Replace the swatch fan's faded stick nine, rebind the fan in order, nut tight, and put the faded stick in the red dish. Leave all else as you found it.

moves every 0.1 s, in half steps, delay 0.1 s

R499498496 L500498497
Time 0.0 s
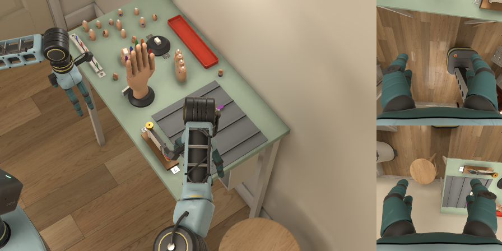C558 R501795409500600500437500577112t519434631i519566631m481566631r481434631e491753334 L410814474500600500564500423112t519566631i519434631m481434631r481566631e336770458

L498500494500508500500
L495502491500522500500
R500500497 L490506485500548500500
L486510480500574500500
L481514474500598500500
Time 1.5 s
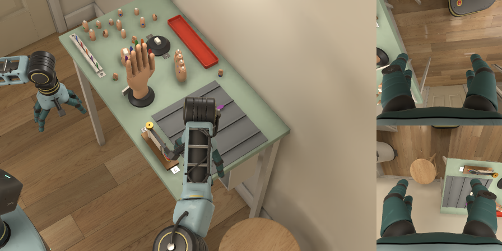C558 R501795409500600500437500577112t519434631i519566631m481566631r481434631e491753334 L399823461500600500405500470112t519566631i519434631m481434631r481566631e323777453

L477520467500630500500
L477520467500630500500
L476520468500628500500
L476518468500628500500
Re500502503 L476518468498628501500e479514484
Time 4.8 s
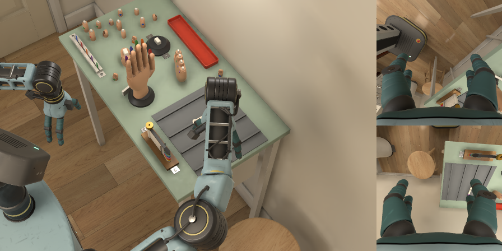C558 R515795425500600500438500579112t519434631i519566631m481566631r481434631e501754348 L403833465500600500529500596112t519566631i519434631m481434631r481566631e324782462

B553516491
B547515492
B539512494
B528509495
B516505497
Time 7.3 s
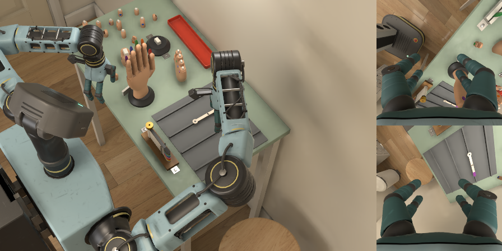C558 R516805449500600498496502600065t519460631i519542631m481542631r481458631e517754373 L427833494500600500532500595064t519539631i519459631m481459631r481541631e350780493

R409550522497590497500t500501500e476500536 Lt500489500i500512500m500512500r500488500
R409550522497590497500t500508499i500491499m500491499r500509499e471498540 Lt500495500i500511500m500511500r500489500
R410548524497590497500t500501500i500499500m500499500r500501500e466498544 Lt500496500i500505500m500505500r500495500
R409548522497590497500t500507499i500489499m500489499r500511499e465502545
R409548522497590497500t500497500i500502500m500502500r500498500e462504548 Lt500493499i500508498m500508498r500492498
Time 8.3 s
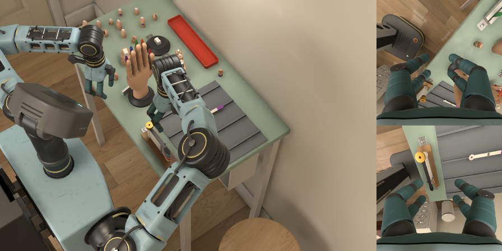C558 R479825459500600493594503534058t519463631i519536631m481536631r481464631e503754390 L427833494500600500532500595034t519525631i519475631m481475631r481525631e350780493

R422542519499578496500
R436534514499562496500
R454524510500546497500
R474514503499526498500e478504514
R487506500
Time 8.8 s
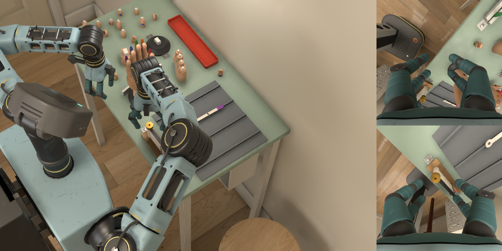C558 R465833463499600491599500487058t519463631i519537631m481537631r481463631e493757399 L427833495500600500532500595035t519525631i519474631m481474631r481526631e351780493

hold
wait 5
R499498496
R500498494
R499496493
hold
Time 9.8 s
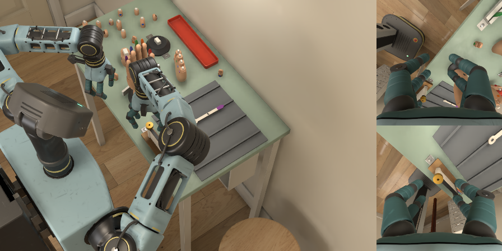C558 R465833463499600491599500485058t519463631i519537631m481537631r481463631e493757399 L427833494500600500532500595035t519525631i519474631m481474631r481526631e350780493

R499498496
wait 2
R498502494500504500500t500505500i500495500m500495500r500505500
R495506491501506502500
R493510488501508502500t500505500i500495500m500495500r500505500
R493510488t500505500i500495500m500495500r500505500
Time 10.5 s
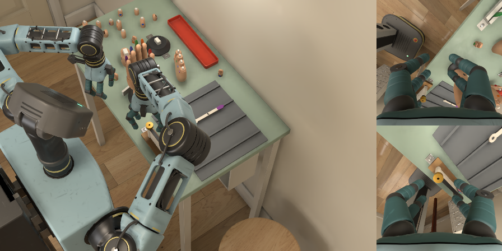C558 R464834462498600491599500483050t519467631i519533631m481533631r481467631e493757398 L427833494500600500532500595035t519525631i519474631m481474631r481526631e350780493

R494512490502504499500t500502500
R496514493t500510498i500485497m500485497r500515497
R498518494t500504500i500493499m500493499r500507499
R497522497t500511498i500483496m500483496r500517496
R499526498t500497501i500506501m500506501r500494501e505528506
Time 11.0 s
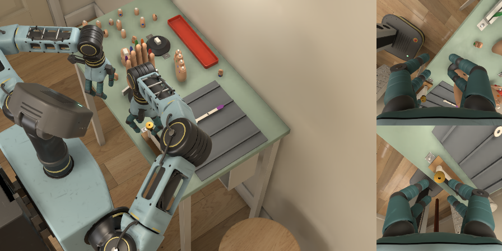C558 R463836460499600492598500481032t519475630i519523630m481523630r481477630e493757398 L427833494500600500532500595035t519525631i519474631m481474631r481526631e350780493

R500528497e508532506
R500520497
hold
R499502498500500500500
R497500497
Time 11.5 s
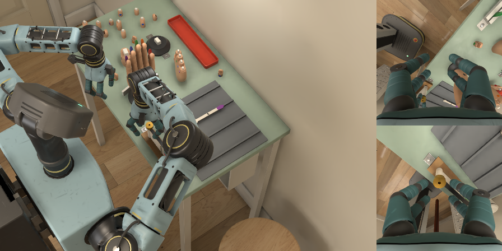C558 R464841461499600492598500481039t519472631i519528631m481528631r481472631e495761399 L427833495500600500532500595035t519525631i519474631m481474631r481526631e350780493

hold
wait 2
R502498499
hold
R500500500
hold
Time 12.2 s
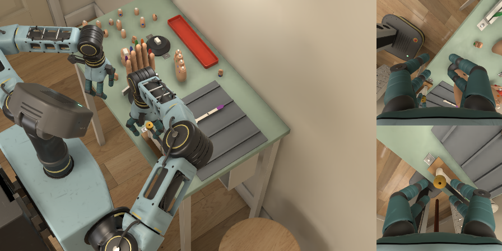C558 R463841461499600491598500481040t519472631i519528631m481528631r481472631e494762399 L427833494500600500532500595035t519525631i519474631m481474631r481526631e350780493

hold
R500498497
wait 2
Rt500505500i500496500m500496500r500504500
hold
Ri500496500m500496500r500504500
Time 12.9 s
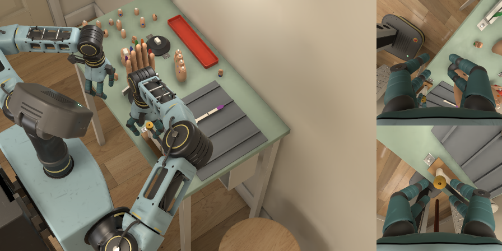C558 R463841461499600491598500481034t519476631i519526631m481526631r481474631e494762399 L427833494500600500532500595035t519525631i519474631m481474631r481526631e350780493

Rt500505500i500496500m500496500r500504500
Ri500496500m500496500r500504500
Rt500505500i500496500m500496500r500504500
Rt500505500i500496500m500496500r500504500
Rt500504500i500496500m500496500r500504500
Rt500505500i500496500m500496500r500504500
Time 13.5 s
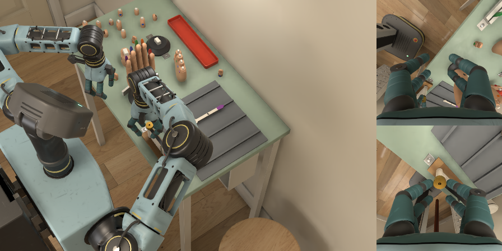C558 R463841461499600491598500481021t519483631i519520631m481520631r481480631e494762399 L427833494500600500532500595035t519525631i519474631m481474631r481526631e350780493

Rt500499500i500501500m500496500r500504500
Rm500496500r500504500
Rm500496501r500504501
Rm500496500r500504500
Rm500496500r500504500
Rm500495500r500505500
Rm500495500r500505500
Rm500495500r500505500
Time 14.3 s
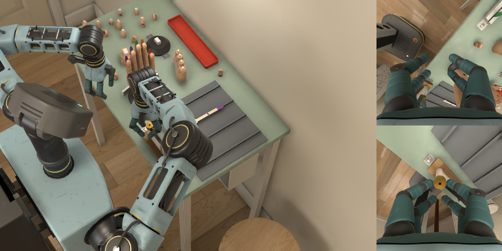C558 R463841461499600491598500481023t519482631i519521631m481511631r481489631e494762399 L427833494500600500532500595035t519525631i519474631m481474631r481526631e350780493

Rm500495500r500505500
Rt500501500i500499500m500499500r500501500
Rt500510496i500485495m500487493r500513493
Rt500505500i500496500m500497500r500503500
Rt500503499i500496499m500495498r500505498
Rt500511496i500483493m500483491r500517491
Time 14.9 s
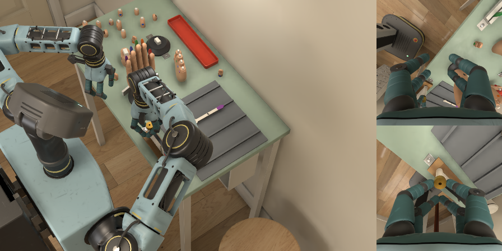C558 R463841461499600491598500481019t519485631i519519631m481506631r481494631e494762399 L427833494500600500532500595035t519525631i519474631m481474631r481526631e350780493

Rt500519491i500470485m500471481r500529481
Rt500521489i500466481m500468477r500532477
Ri500467482
Rm500469478r500531478
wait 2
Rt500526485i500458472m500462467r500538467
Rt500528484i500456470m500460465r500540465
R500498497500492500500i500456469m500460464r500540464
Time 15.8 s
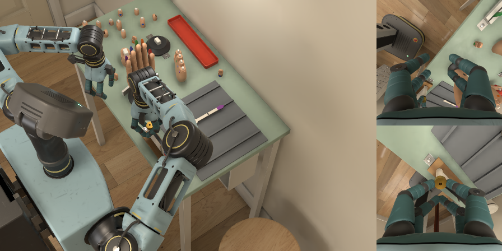C558 R463841461499600491598500481016t519486630i519519630m481505630r481495630e494762399 L427833494500600500532500595035t519525631i519474631m481474631r481526631e350780493

R502498496500484500500
R503498497500476500500
R505498496500472500500
R505498496500470500500
R505498496500470500500
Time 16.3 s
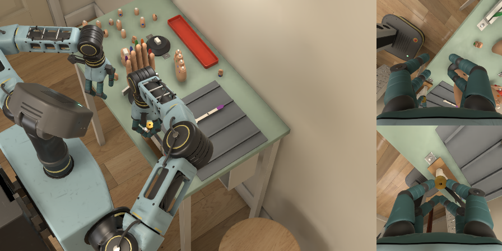C558 R464841461500600491600500496016t519486630i519519630m481505630r481495630e495762399 L427833494500600500532500595035t519525631i519474631m481474631r481526631e350780493

R503498497501468502500
R504498499501466502500
R506498498500462500500
R504498499500464500500
R503498497500472500500
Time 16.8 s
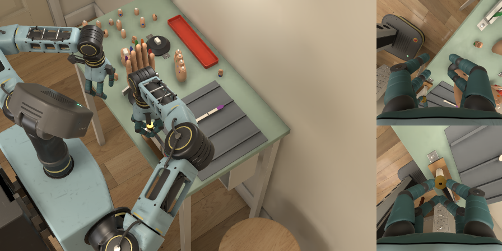C558 R465841461501600491599500517016t519486630i519519630m481505630r481495630e495763399 L427833494500600500532500595035t519525631i519474631m481474631r481526631e350780493

hold
hold
hold
hold
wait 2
R502498499502484499500e496496501
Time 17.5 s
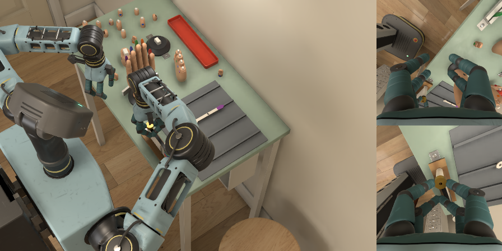C558 R466841461502600491597500526016t519486630i519519630m481505630r481495630e496764399 L427833494500600500532500595035t519525631i519474631m481474631r481526631e350780493

R504498499500466500500
R507498499500442500500t499527484i501456468
R508498501500428500500
R510498502501418502500e503504500
R510498505500414500500
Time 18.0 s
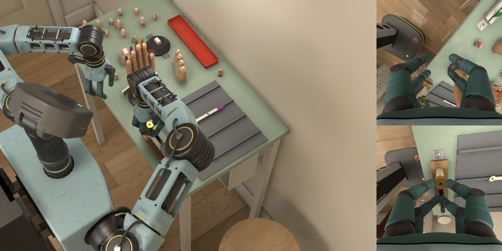C558 R467841461505600493581500559016t519486629i519519630m481505630r481495630e496764399 L427833495500600500532500595035t519525631i519474631m481474631r481526631e350781493

R510498505500414500500
R508498506500414500500
R506498508500414500500
R505498509500414500500e503508500
R503498510500412500500e500506503
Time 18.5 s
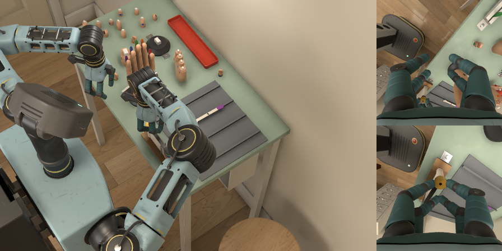C558 R469841463508600497533500594016t518486630i519519630m481505630r481495630e497766399 L427833495500600500532500595035t519525631i519474631m481474631r481526631e350780493

R503498510500414500500e502502499
R501498510500414500500
R499498508500416500500
R496498508500424500500
R498498507500436500500
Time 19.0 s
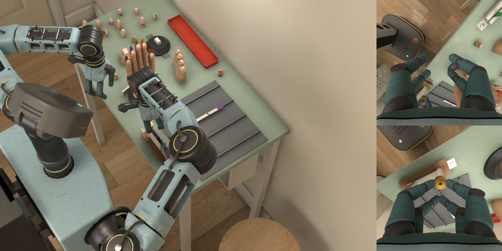C558 R469841466509600502480500598016t518486629i519519630m481505630r481495630e497766399 L427833495500600500532500595035t519525631i519474631m481474631r481526631e350780493

R498498504500458500500
hold
hold
hold
hold
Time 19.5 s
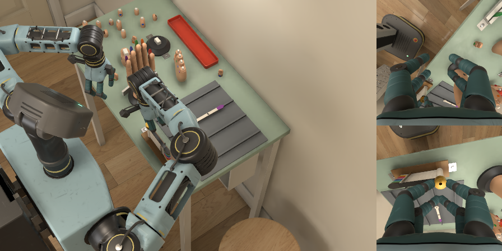C558 R469841467508600504458500591016t518486630i519518630m481505630r481495630e498768399 L427833494500600500532500595035t519525631i519474631m481474631r481526631e350780493

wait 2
R497498500500478500500t500525487i501458472m500462468r500538468
R495498504500450500500t500523489i501460475m500464471r500536471e498502501
R492498509500412500500t500522489i501462476m500465473r500535473
R486498512500382500500t500521489i501463477m500466474r500534474
R482498510500364500500t500521490i501464478m500467475r500533475e504514499
R480498507500356500500t500520490i501465479m500468476r500532476e504514499
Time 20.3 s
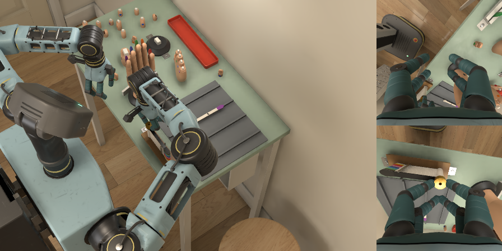C558 R467841469506600507420500560016t518486630i519518630m481505630r481495630e499770398 L427833494500600500532500595035t519525631i519474631m481474631r481526631e350780493

R479498502500352500500t500520491i501465480e504516499
R476498499500352500500m500468477r500532477e503518500
R478498495500352500500e504524499
R478498490500352500500e501518502
R481498484500352500500
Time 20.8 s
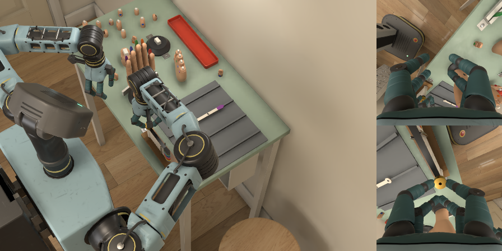C558 R463841470497600508407500463017t519486630i519518630m481505630r481495630e500773398 L427833494500600500532500595035t519525631i519474631m481474631r481526631e350780493

R483498480500350500500
R489498478500350500500
R492498478500356500500t500519491i501466481m500469478r500531478e500514500
R496498480500378500500e498508501
R499498483500406500500t500515494i500473487m500476485r500524485e497500503
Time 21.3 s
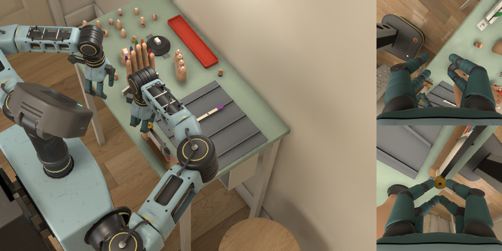C558 R460841467492600502474500403017t519485630i519518630m481505630r481495630e500776398 L427833494500600500532500595035t519525631i519474631m481474631r481526631e350780493

R500498487500442500500t500505498i500490497m500491496r500509496e498502501
R501498492500470500500t500499500i500501500m500501500r500499500
Rt500497500i500503500m500503500r500497500
R500498497t500496500i500505500m500505500r500495500
Rt500490500i500510500m500515500r500485500
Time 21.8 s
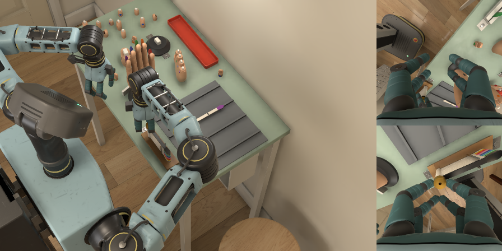C558 R460841464492600499518500402022t519482630i519521631m481508631r481492631e500776398 L427833494500600500532500595035t519525631i519474631m481474631r481526631e350780493

Ri500507500m500515500r500485500
Rt500497500i500502500
R499498498500508500500i500496500
R498494504500550500500
R499490511500596500500
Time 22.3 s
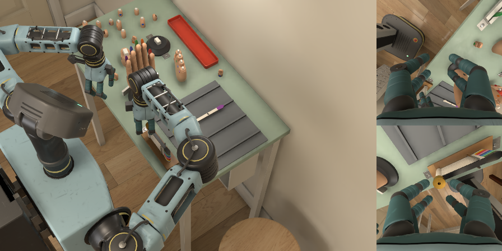C558 R460841465492600499517500401035t519475631i519526631m481522631r481478631e500776398 L427833494500600500532500595035t519525631i519474631m481474631r481526631e350780493

R503492519500634500500e497486500
R507494520500652500500e494482502
R513498518500656500500e493478504
R516498516500658500500e493482504
R521498509502658499500e496482501
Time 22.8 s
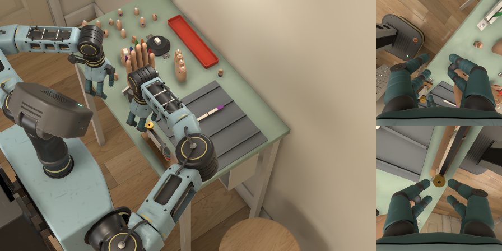C558 R461840468493600505438500421031t519476630i519523631m481523631r481477631e500774398 L427833494500600500532500595035t519525631i519474631m481474631r481526631e350780493

R522498505502658499500e494484502
R524498498502658499500e494482502
R525498495501658502500e494478500
R522498489503658500500
R521498485500658500500
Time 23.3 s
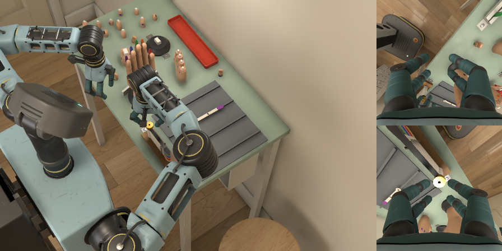C558 R466840470503600508405500530031t519476630i519523631m481523631r481477631e499769398 L427833494500600500532500595035t519525631i519474631m481474631r481526631e350780493

R517498480500658500500e491482502
R512500477500658500500e490484503
R507500474500658500500e490482503
R501498473500658500500e490486503
R497498474500658500500e490488503
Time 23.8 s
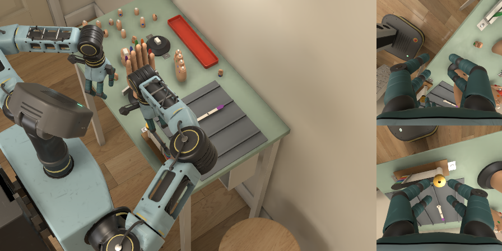C558 R469840466508600502473500596031t519476630i519523631m481523631r481477631e498766399 L427833494500600500532500595035t519525631i519474631m481474631r481526631e350780493

R492498475502658499500e490488503
R488498476500658500500e490486503
R485498479500658500500
R480498483500658500500
R477500488500658500500e490490503
